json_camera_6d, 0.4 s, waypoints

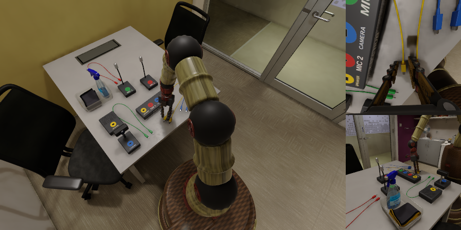R -48 4 1111, -6 68 73, 94 28 -18, 29. Base. Head -31 58. Camera 971, 0 -53 -85
{"arm": {"position": [-0.048, 0.004, 1.111], "rotation": [0.330, -0.675, 0.659, 0.942, 0.281, -0.184], "gripper": 0.029}, "base": [0.000, 0.000, 0.000], "head": [-0.549, 1.013]}

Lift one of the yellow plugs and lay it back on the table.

{"arm": {"position": [-0.048, 0.005, 1.112], "rotation": [0.329, -0.676, 0.660, 0.942, 0.282, -0.181], "gripper": 0.000}, "base": [0.000, 0.000, 0.000], "head": [-0.549, 1.013]}
